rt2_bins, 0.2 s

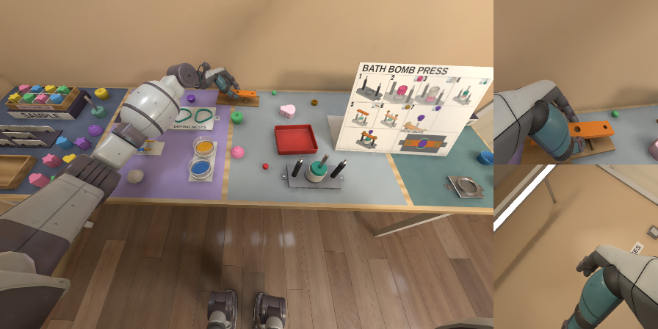R 528 -435 654, 63 78 5, 76 -62 20, 119, tips 21 -14 152, 30 130 154, 6 130 155. L 897 109 51, -1 -71 -70, -100 2 -1, 12, tips 21 -35 153, 24 -82 154, 9 -54 84. Base. Head 4 59. Camera 191 5 591, 52 4 -85, 8 -100 0

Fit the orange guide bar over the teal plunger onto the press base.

0 128 128 128 128 128 128 0 128 128 128 128 128 128 128 128 128 128 128 131 128 128 128 255 128 128 128 128 128 128 128 128 127 128 128 128 128 128
